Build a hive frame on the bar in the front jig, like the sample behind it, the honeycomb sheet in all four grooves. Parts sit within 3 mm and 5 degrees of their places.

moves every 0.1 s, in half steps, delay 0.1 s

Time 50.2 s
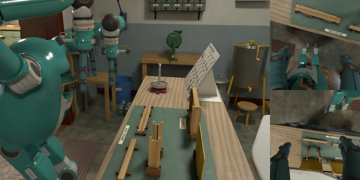C521 R463554421500600500498500600126t500425646i512574647m488574647e394509395 L474576499500600499502499400126t500575645i512426647m488426647e474529573

hold
B502498497
B509492491
B517484482
B525476473
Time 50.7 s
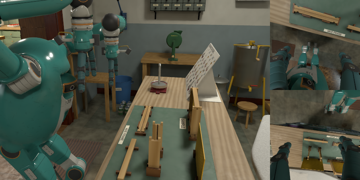C521 R462554419500600499500501600126t500425646i512574647m488574647e394509394 L476575496500600499500499400126t500575645i512426647m488426647e476529571

B530470466
B533467463
B534467463
B532469465
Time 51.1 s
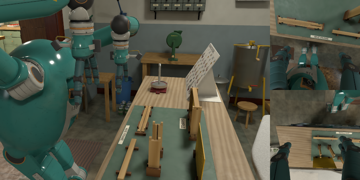C521 R466554397500600500510500600126t500425646i512574647m488574647e395509381 L487576473500600499490499400126t500575645i512426647m488426647e492529550

B527473469
B521479475
B514487484
hold
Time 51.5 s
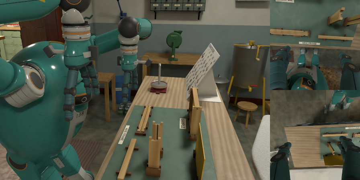C521 R467555379500600500518500598126t500425646i512574647m488574647e394509369 L494576453500600500482500402126t500575645i512426647m488426647e507529528

hold
hold
hold
hold
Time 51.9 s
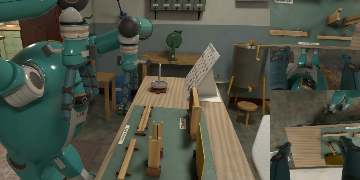C521 R466554380500600500519500598126t500425646i512574647m488574647e394509368 L494576453500600499481499402126t500575645i512426647m488426647e509529525

hold
hold
hold
hold
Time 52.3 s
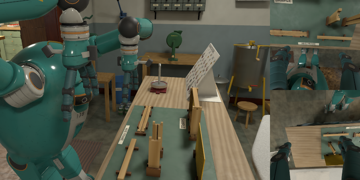C521 R466554379500600500519500598126t500425646i512574647m488574647e394509368 L494576453500600499481499402126t500575645i512426647m488426647e509529525

hold
Rt500504500i500496500m500496500 L514500517499496503500
Rt500512500i500488500m500488500 L527498538499492503500
L542496558499486506500
Rt500510499i500490499m500490499 L551494572500484507500
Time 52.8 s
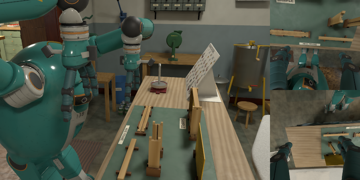C521 R466554379500600500519500598121t500430646i512568647m488568647e394509368 L497576456499600499484499401126t500575645i512426647m488426647e510529530

Rt500507499i500489499m500489499 L556494580501482509500
Rt500506500i500489500m500489500 L558494582501482509500
Rt500506500i500488500m500488500 L560494582500482507500
Rt500506500i500487500m500487500 L560494582500482507500
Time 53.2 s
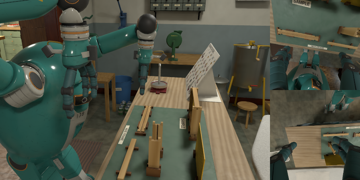C521 R466554379500600500519500598095t500442645i512554646m488554646e394509368 L508574473493600498497498400126t500575645i512426647m488426647e512532547

Rt500508500i500488500m500488500 L559494584500482507500
Rt500508500i500488500m500488500 L559494581500480507500
Rt500509500i500488500m500488500 L559494581501480509500
Rt500509500i500488500m500488500 L559494581501482509500e484504553
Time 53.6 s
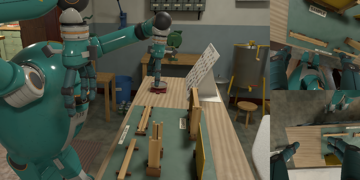C521 R466554379500600500519500598072t500450646i512540647m488540647e394509368 L521573491488599496511497401126t500575645i512426647m488426647e510535563

Rt500509500i500490500m500490500 L558494582500482507500e484502549
Rt500510500i500495500m500495500 L558494582500482507500e484500541
Rt500512500i500497500m500497500 L559496584500482507500e482490535
Rt500512500 L559494581500482507500e484488527
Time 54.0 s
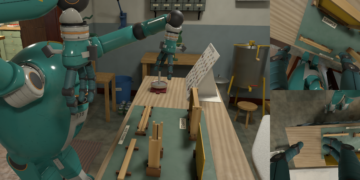C521 R466554379500600500519500598050t500461646i512528647m488528647e394509368 L533572508482598493525498403126t500575645i512426647m488426647e507535573

Rt500506499i500493499m500493499 L557496577500482507500e490498518
Rt500502500i500499500m500499500 L552494573500482507500e493496512
Rt500506499i500496499m500496499 L542496558500486504500e493486504
Rt500502500i500502500m500502500 L529498541502492503500
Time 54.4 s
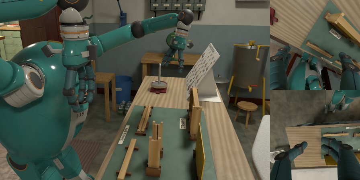C521 R466554379500600500519500598036t500471645i512524646m488524646e394509368 L545570525477597490538499407126t500575645i512426647m488426647e504534578

L516496521501496502500
hold
hold
hold
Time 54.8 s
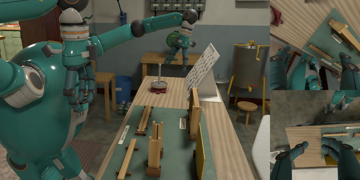C521 R466554379500600500519500598035t500473645i512525646m488525646e394509368 L549570531476596489542500409126t500575645i512426647m488426647e504533577

hold
R500500500502500499500
R503502501505500497500
R505504504507502496500
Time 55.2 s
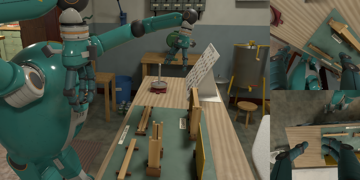C521 R466554379501600501519499598035t500473645i512525646m488525646e394510368 L549570531476596489542500409126t500575645i512426647m488426647e504533577

R506506506511502495500
R507506507515502493500e497524481
R511506510518502491500e498530475
R514508515520500490500e503534475
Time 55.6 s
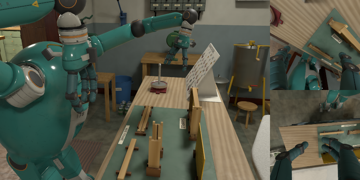C521 R468555381505599510520490597035t500473645i512525646m488525646e393513365 L549570531476596489542500409126t500575645i512426647m488426647e504533577

R519508519522500490500e506536472 L500500500
R522508524525498491500e510538472
R524504530525496491500e515540471
R527506538525496491500e525542472
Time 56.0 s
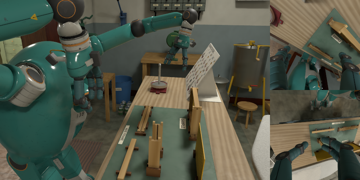C521 R472557386512596527518472594035t500473645i512525646m488525646e394521359 L549570531476596489542500409126t500575645i512426647m488426647e504533577

R531502544528494492500e530540473
R532498553527492494500e539538475
R534494559526490495500e546532480
R533492567524488496500e551530484
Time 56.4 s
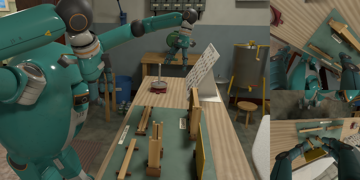C521 R479557397515588545511453588035t500473645i512525646m488525646e401529353 L549570531476596489542500409126t500575645i512426647m488426647e504533577

R531488573524486496500e555522489
R525484576521484499500e561512494
R527486578516486502500e569504500
R541506567504490509500e584502505
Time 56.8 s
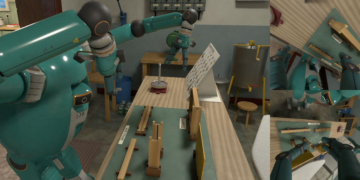C521 R485554413510579560502440580035t500473645i512525646m488525646e413534350 L549570531476596489542500409126t500575645i512426647m488426647e504533577

R558534546488498515500e601496516
R569552529475502516500e604492525
R567556526469504515500e600490533
R561552525467506512500e592488539
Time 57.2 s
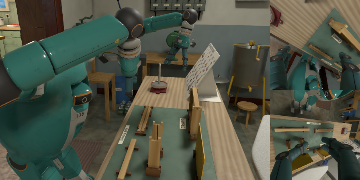C521 R497561422500586551506449586035t500473645i512525646m488525646e434533354 L549570531476596489542500409126t500575645i512426647m488426647e504533577

R556548524465508508500e581484545
R550542522466508506500e571480547
R546536520466506503500e563478550
R541526516468506499500e552478547
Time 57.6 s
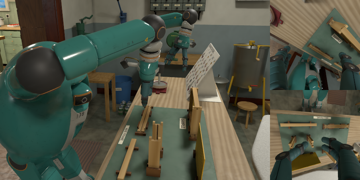C521 R509572427496596528513473595035t500473645i512525646m488525646e452530363 L549570531476596489542500409126t500575645i512426647m488426647e504533577

R534522512470506498500e540480543
R528518510475506497500e535482539
R524512508479504497500e526484533
R518508505483504496500
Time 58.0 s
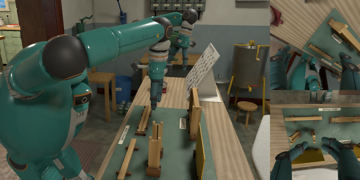C521 R516576429498600508517493598035t500473645i512525646m488525646e462526372 L549570531476596489541500409126t500575645i512426647m488426647e504533577

R511506502488502496500
R507502503493500497500
R503502501
hold
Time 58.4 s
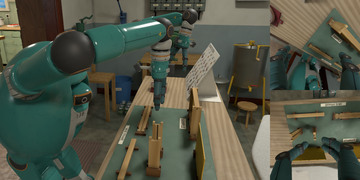C521 R518577429500600500518500598035t500473645i512525646m488525646e465524376 L549570531476596489542500409126t500575645i512426647m488426647e504533577

hold
R500502500
R500518500
R500534500
R501548497
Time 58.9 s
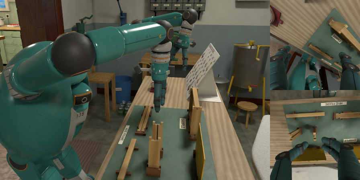C521 R518580429500600500518500598035t500473645i512525646m488525646e465525376 L549570531476596489542500409126t500575645i512426647m488426647e504533577

R501554497t500503500i500497500m500497500
R501558497t500504500i500496500m500496500e504516495
R502560499
R500562500t500504500i500496500m500496500
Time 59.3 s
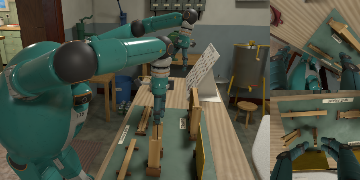C521 R519592429500600500518500598030t500476645i512523646m488523646e466529375 L549570531476596489542500409126t500575645i512426647m488426647e504533577

R500562500i500498500m500498500
R500552500i500498500m500498500
R500538500t500505499i500497500m500497500
R501520502t500500501i500499501m500499501
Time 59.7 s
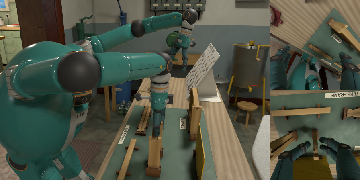C521 R518603429500600500518500598023t500479645i512520646m488520646e468534374 L549570531476596489542500409126t500575645i512426647m488426647e504533577

R500508500t500504499i500497499m500497499
Rt500498500i500501500m500501500
Rt500503500i500496500m500496500
Rt500503501
hold
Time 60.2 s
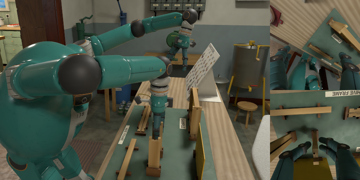C521 R518605429500600500518500598020t500481645i512518646m488518646e468536374 L549570531476596489542500409126t500575645i512426647m488426647e504533577

Rt500504500i500495500m500495500
Rt500505500
Rt500505500i500495500m500495500
Rt500505500i500495500m500495500
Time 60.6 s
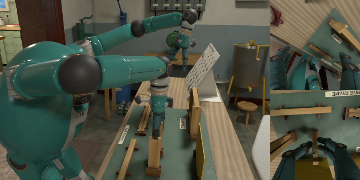C521 R518605429500600500518500598009t500486645i512513646m488513646e468536374 L549570531476596489542500409126t500575645i512426647m488426647e504533577

Rt500503499i500498499m500498499
Rt500509496i500494497m500494497
Rt500515492i500489495m500489495
Rt500516491i500487494m500487494
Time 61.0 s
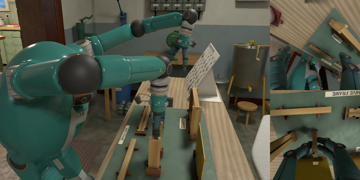C521 R518605429500600500518500598006t500489645i512511646m488511646e468536374 L549570531476596489542500409126t500575645i512426647m488426647e504533577

Rt500516492
Ri500487495m500487495
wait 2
R500478500
R500456500
R500432500e493468507
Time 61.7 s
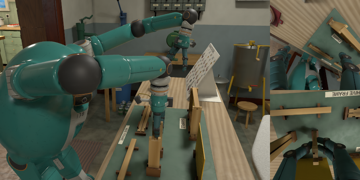C521 R518604429500600500518500598004t500489645i512511646m488511646e468535374 L549570531476596489542500409126t500575645i512426647m488426647e504533577

R499422506e493462512
R498428534e506466525
R496448567e522470541
R495474591
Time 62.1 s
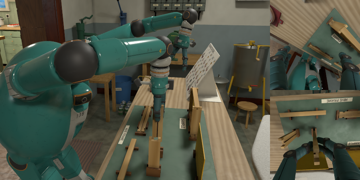C521 R518589431500600501518499598004t500489645i512511646m488511646e467528376 L549570531476596489541500409126t500575645i512426647m488426647e504532577

R493492604501500502500
R491500608503500501500
R491502608e536488570
R491502608
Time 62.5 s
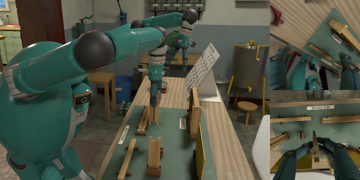C521 R517585453500600501518499598004t500489645i512511646m488511646e476525389 L549570531476596489542500409126t500575645i512426647m488426647e504533577

R494500609502500499500
R494500609
R493502607503500501500e522496586
R491500608504500500500
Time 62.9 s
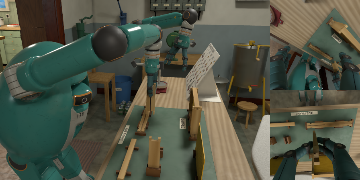C521 R515586476500600502518498598004t500489645i512511646m488511646e483524407 L549570531476596489542500409126t500575645i512426647m488426647e504533577

R492500610
R491502608
R491500608502500499500
R493502607e495508599
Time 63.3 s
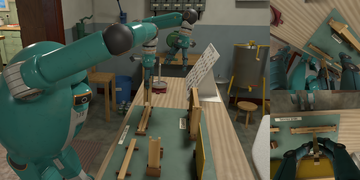C521 R513586499500600503518497598004t500489645i512511646m488511646e486525428 L549570531476596489542500409126t500575645i512426647m488426647e504533577

R492506603e488510596
R494524583502500499500e489518576
R497542554e496526550
R499548524e502524522
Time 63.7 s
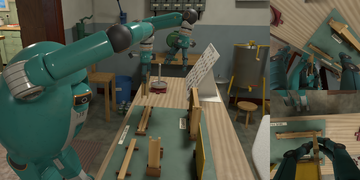C521 R512588521500600504518496598004t500489645i512511646m488511646e485528448 L549570531476596489542500409126t500575645i512426647m488426647e504533577

R502544506
R500524500502500499500
hold
hold
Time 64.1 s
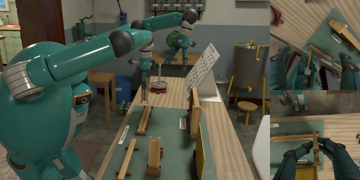C521 R512597524501600504518496598004t500489645i512511646m488511646e486532451 L549570531476596489541500409126t500575645i512426647m488426647e504533577

hold
R511504498
R518508495
R522510493
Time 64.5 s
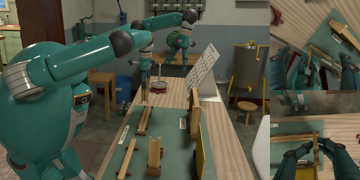C521 R512597524501600505518495598004t500489645i512511646m488511646e486532451 L549570531476596489542500409126t500575645i512426647m488426647e504533577

R520510494
R513516499
R504520500
R500522500
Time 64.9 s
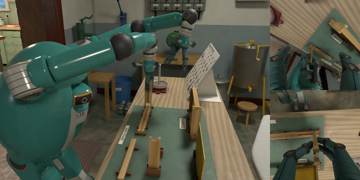C521 R516599523501600504518495598004t500489645i512511646m488511646e486535451 L549570531476596489542500409126t500575645i512426647m488426647e504533577

R500522500
R500522500
R500520500
hold
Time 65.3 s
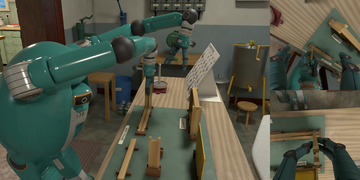C521 R516604523501600504518495598004t500489645i512511646m488511646e487538451 L549570531476596489542500409126t500575645i512426647m488426647e504533577

R500504500t500515493i500486494m500486494
R500502500
hold
Rt500511495i500490496m500490496
Rt500504499i500496499m500496499
Rt500499500i500501500m500501500
Rt500498500i500502500m500502500
Rt500497500i500503500m500503500
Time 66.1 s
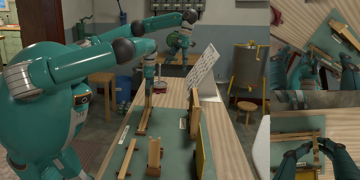C521 R516605523501600505518495598006t500488645i512512647m488512647e487538451 L549570531476596489542500409126t500575645i512426647m488426647e504533577

Rt500496500i500504500m500504500
Rt500493500i500507500m500507500
hold
Rt500496500
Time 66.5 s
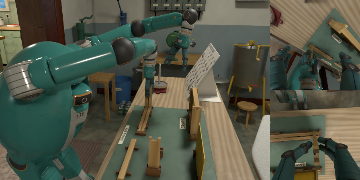C521 R516606523501600505518495598015t500483645i512516647m488516647e487538451 L549570531476596489542500409126t500575645i512426647m488426647e504533577

Rt500498500
R500496500
R500480500
R500458500e491472501
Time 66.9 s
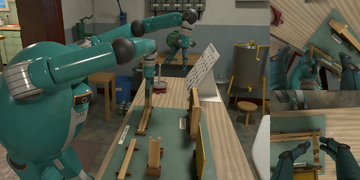C521 R516605523501600504518495598023t500479645i512520647m488520647e487538451 L549570531476596489542500409126t500575645i512426647m488426647e504533577

R500434500
R500418496t500496500i500504500m500504500
R499420472t500494500i500506500m500506500
R500430445
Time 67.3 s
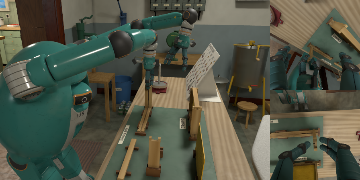C521 R516593522501600504518495598025t500478645i512521647m488521647e485532451 L549570531476596489542500409126t500575645i512426647m488426647e504533577

R499458417e502462415
R498486397498500501500
R497500388
R497500388498500501500
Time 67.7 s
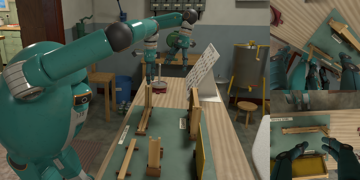C521 R516583506501600504518496598035t500473645i512526647m488526647e486524435 L549570531476596489542500409126t500575645i512426647m488426647e504533577

R498500390e488490401
R498500390498500501500
R498500390
R499500388497500502500
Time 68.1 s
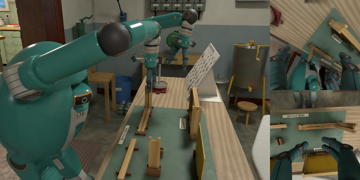C521 R515583482501600504518496598035t500473645i512526647m488526647e484523412 L549570531476596489542500409126t500575645i512426647m488426647e504533577

R498500387e466500415
R498500390e459500415
R498500390497500499500e455502419
R497502388
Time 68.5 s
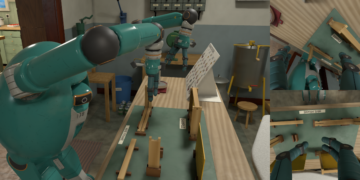C521 R515583458500600503518497598035t500473645i512526647m488526647e476523392 L549570531476596489542500409126t500575645i512426647m488426647e504533577

R498498390
R498502390498500501500
R498500390e448508441
R498502390498500501500e446508446
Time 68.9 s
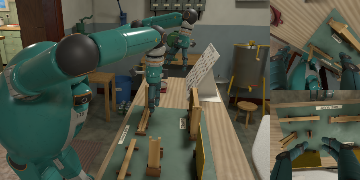C521 R515583434501600502518498598035t500473645i512526647m488526647e466526376 L549570531476596489542500409126t500575645i512426647m488426647e504533577

R498506394e448510453
R497514400
R498518423497500499500
R500522448
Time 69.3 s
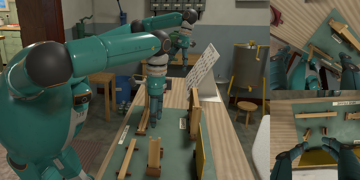C521 R514584411500600501518499598035t500473645i512526647m488526647e454529365 L549570531476596489542500409126t500575645i512426647m488426647e504533577

R501514476
hold
R500500500
hold
R500504500t500504500i500496500m500496500
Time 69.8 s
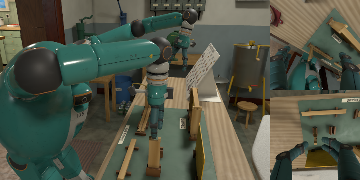C521 R514587404500600500518500598035t500473645i512526647m488526647e451530362 L549570531476596489542500409126t500575645i512426647m488426647e504533577

R498522501t500505500i500495500m500495500
R499542503i500495500m500495500
R501558502i500498500m500498500
R500564500t500507498i500494498m500494498
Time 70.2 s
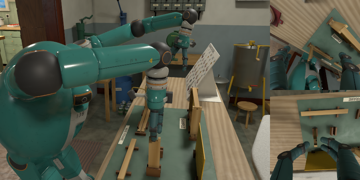C521 R514592404500600500518500598027t500477645i512522647m488522647e452532362 L549570531476596489542500409126t500575645i512426647m488426647e504533577

R500558500t500502499i500498499m500498499e507512500
R500546500t500507498i500494499m500494499e504510500
R500524500500500500500t500498501i500501501m500501501
R500508500
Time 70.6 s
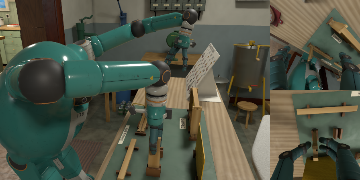C521 R514604404500600500518500598019t500482644i512518646m488518646e453536361 L549570531476596489542500409126t500575645i512426647m488426647e504533577

hold
Rt500502501i500497501m500497501
Rt500504500i500496500m500496500
Rt500504500i500495500m500495500
